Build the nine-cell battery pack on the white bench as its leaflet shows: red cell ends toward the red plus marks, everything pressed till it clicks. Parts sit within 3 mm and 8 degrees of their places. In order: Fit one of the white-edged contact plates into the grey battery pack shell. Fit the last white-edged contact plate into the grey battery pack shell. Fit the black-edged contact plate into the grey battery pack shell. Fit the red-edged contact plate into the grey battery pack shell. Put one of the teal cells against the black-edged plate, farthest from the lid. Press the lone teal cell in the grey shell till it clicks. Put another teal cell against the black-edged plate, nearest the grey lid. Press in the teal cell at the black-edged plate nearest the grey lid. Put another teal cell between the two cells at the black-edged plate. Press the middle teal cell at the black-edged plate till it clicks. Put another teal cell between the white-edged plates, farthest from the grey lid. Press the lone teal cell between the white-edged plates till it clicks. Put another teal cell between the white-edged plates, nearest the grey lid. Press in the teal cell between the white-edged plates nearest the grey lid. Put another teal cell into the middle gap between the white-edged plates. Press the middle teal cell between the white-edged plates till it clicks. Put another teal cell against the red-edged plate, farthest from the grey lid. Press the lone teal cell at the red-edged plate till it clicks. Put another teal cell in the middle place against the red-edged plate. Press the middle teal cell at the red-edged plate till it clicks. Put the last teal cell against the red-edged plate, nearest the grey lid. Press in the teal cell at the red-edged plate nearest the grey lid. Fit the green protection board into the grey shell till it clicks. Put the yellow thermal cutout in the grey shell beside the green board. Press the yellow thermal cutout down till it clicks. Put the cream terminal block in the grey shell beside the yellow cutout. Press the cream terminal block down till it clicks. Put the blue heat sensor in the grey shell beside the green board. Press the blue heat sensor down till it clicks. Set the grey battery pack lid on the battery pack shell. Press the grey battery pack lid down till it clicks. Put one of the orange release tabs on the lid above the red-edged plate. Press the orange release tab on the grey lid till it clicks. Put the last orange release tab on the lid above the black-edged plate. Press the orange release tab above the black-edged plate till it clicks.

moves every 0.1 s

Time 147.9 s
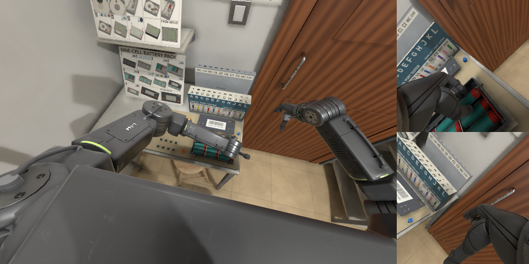C560 R587619333500600500508500600081t513490603i518589604m503589605r489590602l476588586e612589240 L535663316493599489474488404016t513476604i520448605m506447606r492465547l482465543e462587312 E512560

L499499499t500503500i500497500m500498500
L499496499i500496500m500498499
L499493499t500504500
L499493500t500502500i500497500m500499500
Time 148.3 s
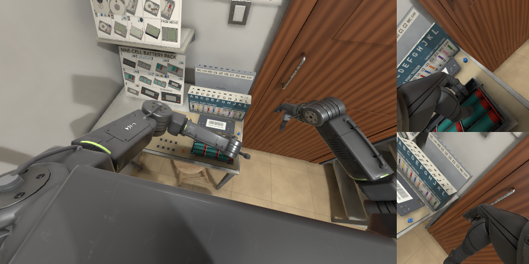C560 R587620333500600500508500600081t513490603i518589604m503589605r489590602l476588586e612589240 L535661316493599489473488404022t513480604i520444605m506445605r492465547l482465543e462587312 E512560

Lt500499500i500499500m500497500r500502502l500501501
Lr500501505l500502504
Lm499499500l500501503
Lr500500503
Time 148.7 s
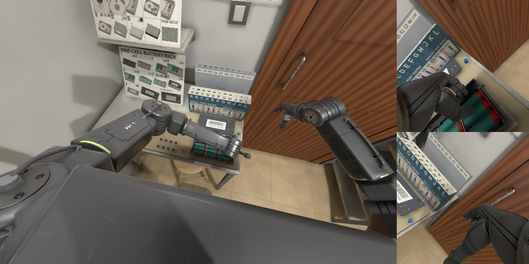C560 R587619333500600500508500600081t513490603i518589604m503589605r489590602l476588586e612589240 L535661316493599489474488404022t513478604i520443605m505443605r492466552l482466546e462587313 E512560

Lr500500502l501501502
L499499498l501501503
L498499495500500499500r500500502
L497499491500499498500
L496500488500498497500r500500502l500500501
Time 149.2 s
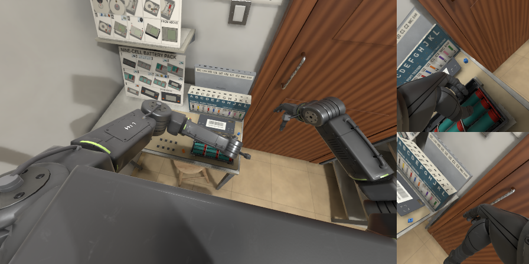C560 R587619333500600500508500600081t513490603i518589604m503589605r489590602l476588586e612589240 L535661315494599489474488404022t513478604i520443605m505443605r492466554l482468549e462587313 E512560

L496501487499498497500
L497504490
L498506494e500502498
L498506497500500499500e501501499
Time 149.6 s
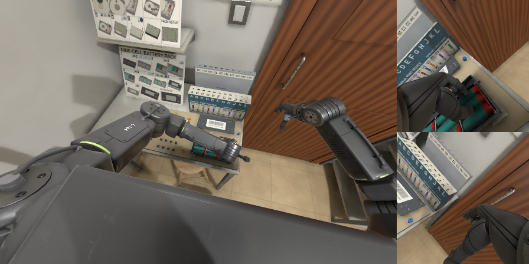C560 R587619333500600500508500600081t513490603i518589604m503589605r489590602l476588586e612589240 L535661312497599488475488404022t513478604i520443605m505444605r492466555l482468550e461589312 E512560

hold
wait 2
Li500499501m501499501
hold
L499503497
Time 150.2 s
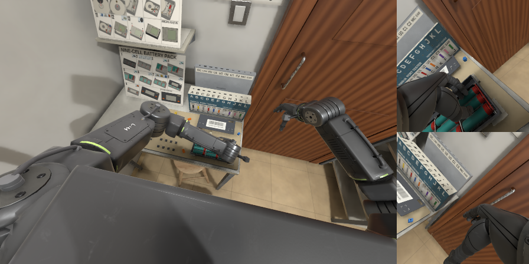C560 R587620333500600500508500600081t513490603i518589604m503589605r489590602l476588586e612589241 L535662312498599489475489404022t513478604i520444605m505444605r492466555l482468550e461588312 E512560

L499497497
L499490498m500498501
L499489498
Lm499500500
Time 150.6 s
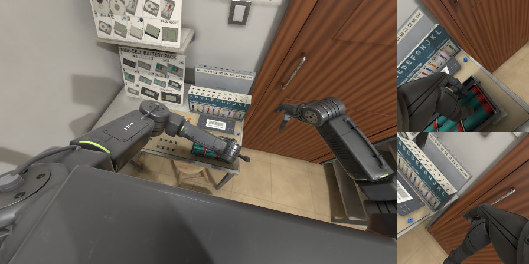C560 R587620333500600500508500600081t513490603i518589604m503589605r489590602l476588586e612589240 L534659312497599489475488404023t513478604i520443606m506442606r492466555l482468550e460588313 E512560

Li500501500
Lm500501499
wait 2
Lt499501501i500498500
Lt499508502i499490502m499506497
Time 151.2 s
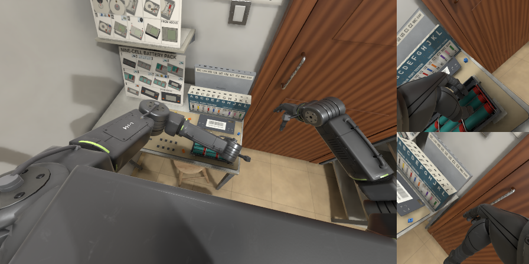C560 R587620333500600500508500600081t513490603i518589604m503589605r489590602l476588586e612589240 L534659312497599488475488404022t513478604i520443606m505444605r492466555l482468550e460587313 E512560

Lt499519501i497479501m499518481
Lt500526499i497473498m500519468
Lt500524497i495478496m501511466
Li495488497m501502481
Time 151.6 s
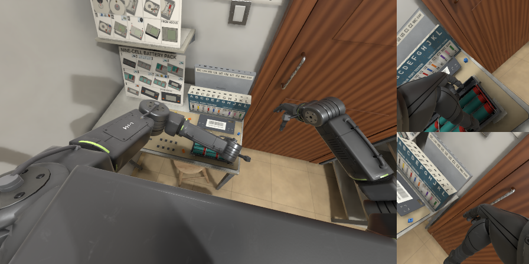C560 R587620333500600500508500600081t513490603i518589604m503589605r489590602l476588586e612589240 L534659312497599488475488404052t512504605i516415605m505464573r492466555l482468550e460587313 E512560

Lm500501492
Lm500500496
Lt501501500m500500496
L495497501499501500500t501489502i500505502
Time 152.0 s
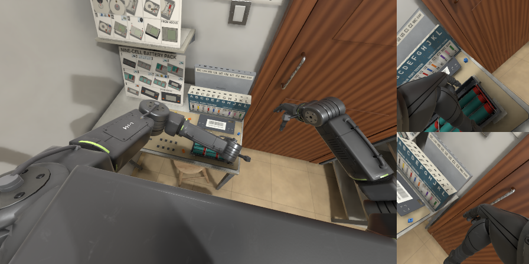C560 R587620333500600500508500600081t513490603i518589604m503589605r489590602l476588586e612589240 L534659312497599488475488404061t512510603i512411604m505464563r492466555l482468550e460587313 E512560

L489493503497504501500t500483502i500511502m500500499
L474492509492510503500t500485501i500511501
L455494515486517505500t500490500i500511500e456475517
L437497521482524507500t500491500i500510500e442467518
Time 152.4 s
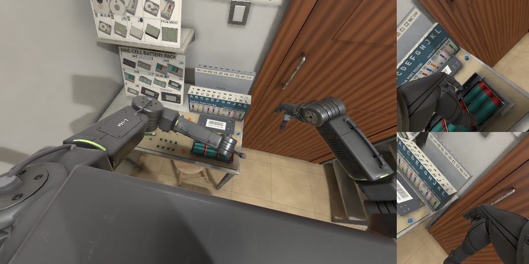C560 R587620333500600500508500600081t513490603i518589604m503589605r489590602l476588586e612589240 L528657314493598482467481407037t513494605i513424605m505464562r492466555l482468550e453584316 E512560

L423499525480530509500t500489500i500511500
L416499527481533510500t500496500i500511500
L412499527485534510500t500498500i500504500
L411498527490535507500t500498500i500505500e440467497
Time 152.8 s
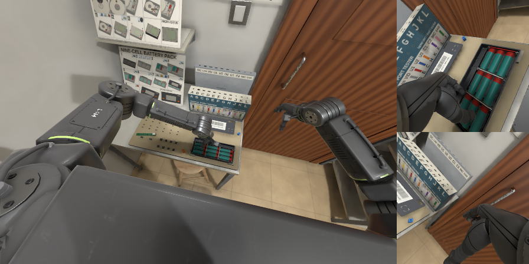C560 R587620333500600500508500600081t513490603i518589604m503589605r489590602l476588586e612589240 L504657322474592469443460428023t513486605i513436606m505464562r492466555l482468550e434573320 E512560

L409498526495535503500t500497500e437469490
L408498526500536498500t500498499i500504499e433471482
L406498525504536493500t500493498i501508498m500500499r499500499e430475473
L409498523506534487500t500499500i500501500m500500501r499500500e432478466
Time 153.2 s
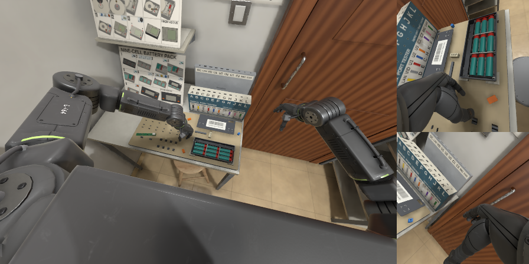C560 R587620333500600500508500600081t513490603i518589604m503589605r489590602l476588586e612589240 L475657331464591479421458456017t513482604i513441605m505464562r492466555l482468550e413564315 E512560

L415499521507532483500i500498501m500500501e437486460
L422499520507529480500e444500455
L426500520506527478500e452514452
L428500520505526477500
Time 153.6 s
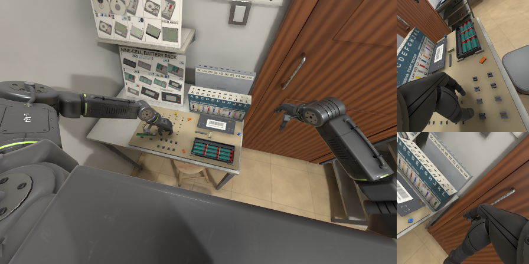C560 R587620333500600500508500600081t513490603i518589604m503589605r489590602l476588586e613589240 L451657338478597494404477483018t513482605i513439606m505464563r491467555l482468550e394562302 E512560

L438502517505522478500
L454507513504517481500
L473508508503510487500
hold
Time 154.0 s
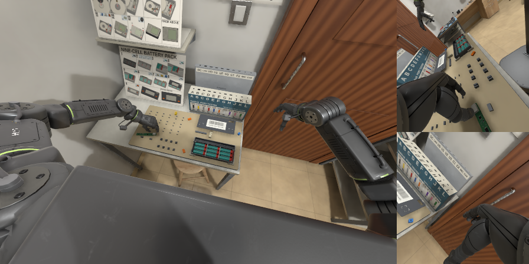C560 R587619333500600500508500600081t513490603i518589604m503589605r489590602l476588586e613589240 L435659343498600499400498502018t513482605i513439606m505464563r491467555l482468550e389568295 E512560

L496503501
hold
L500500499500501500500
hold
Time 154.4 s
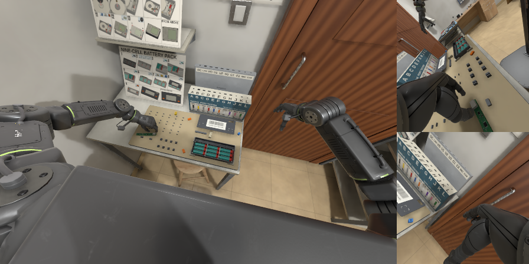C560 R587619333500600500508500600081t513490603i518589604m503589605r489590602l476588586e613589240 L434660344500600500400500504018t513482605i513439606m505464563r491467555l482468550e389569294 E512560

hold
L501501499t500498500i500502500
L501510499t500494500i500506500
L500519498t500494500
L500521498t500494500i500506500
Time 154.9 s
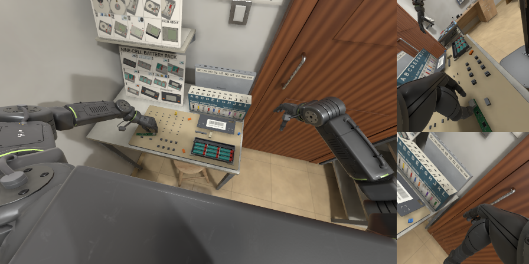C560 R587619333500600500508500600081t513490603i518589604m503589605r489590602l476588586e613589240 L434662344500600500400500504011t513478605i513444606m505464563r491467555l482468550e390571295 E512560

L500517499t500495500i500506500
Lt500495500i500507500
L500504499t500495500i501507500
Lt500496498i501505498m500500499
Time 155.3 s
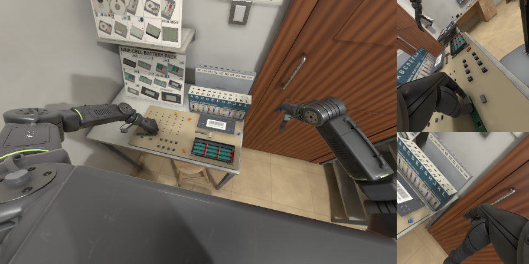C560 R587619333500600500508500600081t513490603i518589604m503589605r489590602l476588586e613589240 L434666344500600500400500504005t513474605i513449607m505464563r491467555l482468550e392573296 E512560

Lt500491497i501509496m500500498r500499498l500499499
Lt501490497i501510496m500500497r500500497l501500498
Lm500500497l501500498
L500500499m500500497r500500498l501500498
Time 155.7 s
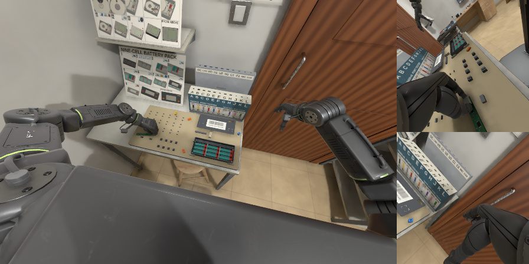C560 R587619333500600500508500600081t513490603i518589604m503589605r489590602l476588586e613589240 L434666344500600500400500504005t513473605i513449606m505463560r491466553l482467548e392574296 E512560

L500498499m500500497r500500498l500500498
L501488499
L505478498m500500497r500500498l500500498
L525472494500502500500
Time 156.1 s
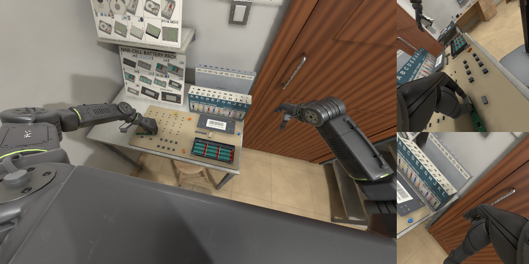C560 R587619333500600500508500600081t513490603i518589604m503589605r489590602l476588586e613589240 L435664344500600500400500504005t513473605i513449606m505463557r491467551l482467546e391572295 E512560

L549472489500503500500m500500498r500499498l500499498e501485508
L573480484500505500500m500500498r500499498e513490519
L589488482500506500500
L597494481500506500500
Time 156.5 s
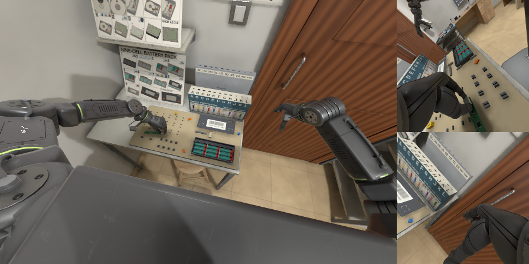C560 R587619333500600500508500600081t513490603i518589604m503589605r489590602l476588586e613589241 L453657340500600500400500509005t513473605i513449606m505463554r492466549l482466544e393569299 E512560

L600497480500506499500m500499498r500499499l500499499e545506538
L600498479500507499500e554506540
L600498478500507499500e563505540
L600498478500507499500e570505537
